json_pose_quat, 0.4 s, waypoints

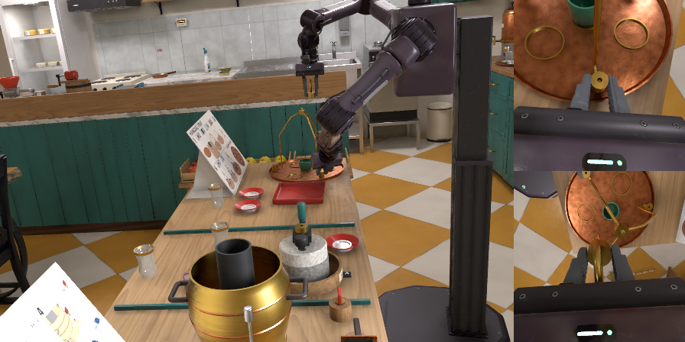R 463 -246 327, 1 0 -100, 99 15 1, 32. L 416 -123 36, 30 -64 -71, -90 -43 0, 23. Base. Camera 88 1716 651, 29 -91 -30, -96 -28 -10
{"right": {"position": [0.463, -0.246, 0.327], "rotation": [0.002, 0.653, 0.757, 0.004], "gripper": 0.032}, "left": {"position": [0.416, -0.123, 0.036], "rotation": [0.204, 0.782, -0.492, 0.323], "gripper": 0.023}, "base": [0.000, 0.000, 0.000]}

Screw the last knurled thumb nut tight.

{"right": {"position": [0.464, -0.246, 0.328], "rotation": [0.001, 0.654, 0.757, 0.004], "gripper": 0.022}, "left": {"position": [0.421, -0.122, 0.035], "rotation": [0.308, 0.543, -0.749, 0.221], "gripper": 0.013}}
